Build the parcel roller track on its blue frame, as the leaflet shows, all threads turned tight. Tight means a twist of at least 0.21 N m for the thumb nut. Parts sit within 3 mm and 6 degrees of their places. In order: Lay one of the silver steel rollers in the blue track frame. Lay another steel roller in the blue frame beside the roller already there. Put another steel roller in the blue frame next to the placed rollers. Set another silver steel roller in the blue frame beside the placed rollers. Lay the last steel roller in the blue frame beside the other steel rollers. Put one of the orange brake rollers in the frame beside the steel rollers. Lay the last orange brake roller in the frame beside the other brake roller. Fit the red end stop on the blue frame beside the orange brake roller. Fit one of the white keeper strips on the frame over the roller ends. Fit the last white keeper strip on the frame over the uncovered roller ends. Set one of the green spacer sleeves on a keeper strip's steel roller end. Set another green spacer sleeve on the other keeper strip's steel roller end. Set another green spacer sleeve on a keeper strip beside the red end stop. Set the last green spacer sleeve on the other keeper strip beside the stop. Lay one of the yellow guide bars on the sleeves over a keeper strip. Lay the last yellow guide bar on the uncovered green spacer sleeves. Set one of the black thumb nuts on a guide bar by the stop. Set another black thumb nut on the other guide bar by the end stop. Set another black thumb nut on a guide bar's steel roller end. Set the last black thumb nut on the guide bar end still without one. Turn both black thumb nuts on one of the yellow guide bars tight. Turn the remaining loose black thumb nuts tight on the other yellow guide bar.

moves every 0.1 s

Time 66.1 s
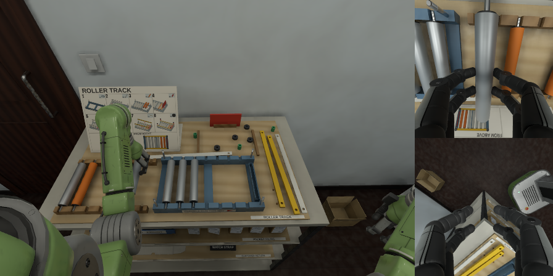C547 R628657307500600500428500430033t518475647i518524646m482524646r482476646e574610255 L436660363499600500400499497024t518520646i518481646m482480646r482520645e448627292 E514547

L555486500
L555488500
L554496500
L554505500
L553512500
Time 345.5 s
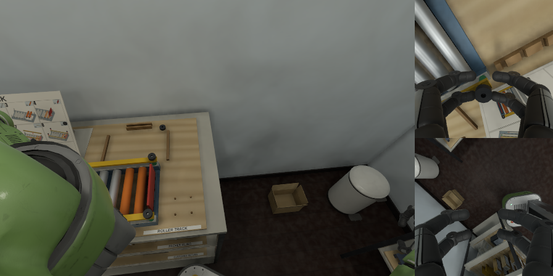C552 R639656286500600500447500415042t519471631i518529631m482529630r482471630e578616244 L350669346498600501410498543023t519519631i518481630m482480631r482520630e413610300 E524552

Lm500507497
hold
L501498498
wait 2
Lm500507497
hold
Lt500503500i500497500m500504497r500497498
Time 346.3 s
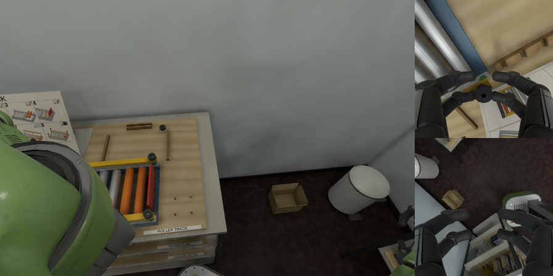C552 R639656286500600500447500415042t519471631i518529631m482529630r482471630e578616244 L351669346498600501410498543023t519520631i518481631m482480631r482520630e414610300 E524552

Lt500509500i500491500m500498498r500503498
Li500491500m500495498r500506499
Lt500506500m500493499r500506499
Lm500493501r500506501
hold
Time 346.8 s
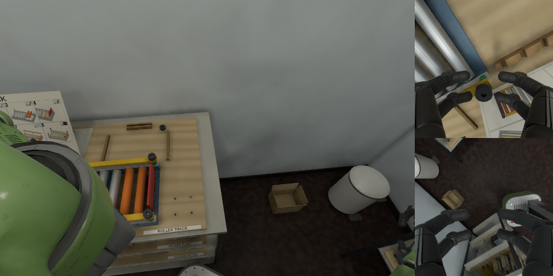C552 R639656286500600500447500415042t519471631i518529631m482529630r482471630e578616244 L351668346498600501410498543041t519529631i518472631m482473629r482527630e414610300 E524552

L501497499
L505486502500502500500m500499501
L512477508499506502500
L526483519498512504500
L540498528497518506500
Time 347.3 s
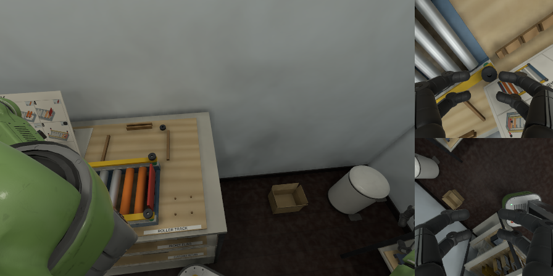C552 R639656286501600500447500415042t519471631i518529631m482529630r482471630e578616244 L358663352494600500416495554041t519529631i518471631m482471630r482528630e418609301 E524552

L546507533497522507500
L547509534497522507500
L546509534497522507500
L546509533497522507500
L546509533498522506500
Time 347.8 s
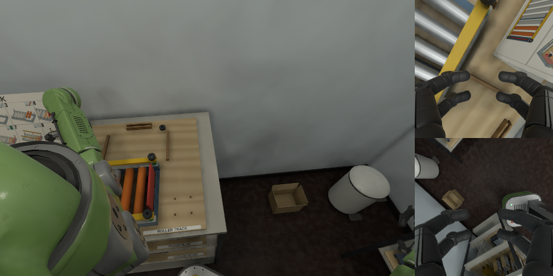C552 R638656285501600500447500415042t519471631i518529631m482529630r482471630e577616244 L382667370480598499445490583041t519529631i518471631m482471631r482528630e433615305 E524552

L546509533498522506500
L546509533497522507500
L546509534497522507500
L546509534498522507500
L545509533498522507500
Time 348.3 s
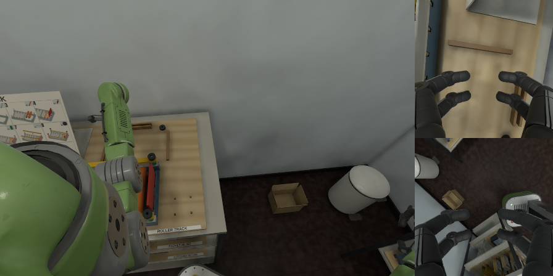C552 R638656285500600500447500415042t519471631i518529631m482529630r482471630e577616243 L406673389468595504484490598041t519529631i518471631m482471631r482528630e445617311 E524552

L545509533498522507500
L545509533498521506500
L545509533498521506500
L544509533498522507500
L543508531498521507500
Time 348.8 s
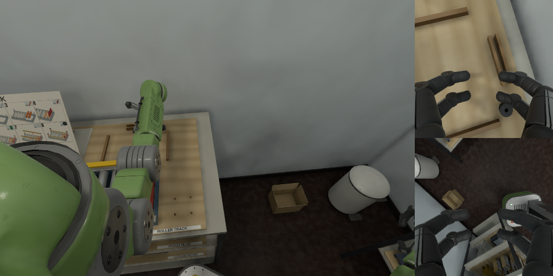C552 R638656285500600500447500415042t519471631i518529631m482529630r482471630e577616243 L429678407459590513524497597041t519529631i518471631m482471631r482528630e456616321 E524552

L539507528498519506500
L530505522499515504500
L520504515500511502500
L510502506
hold
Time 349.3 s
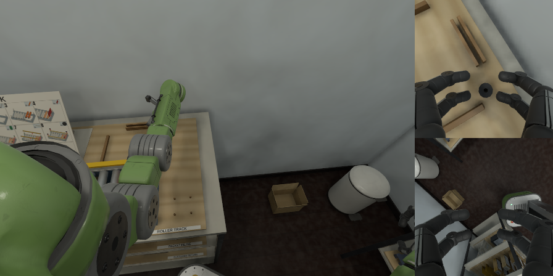C552 R638656285500600500447500415042t519471631i518529631m482529630r482471630e577616243 L441680416457588520543500590041t519529631i518471631m482471631r482528630e463613327 E524552

L499498499500500500500
hold
hold
hold
hold
L499500498
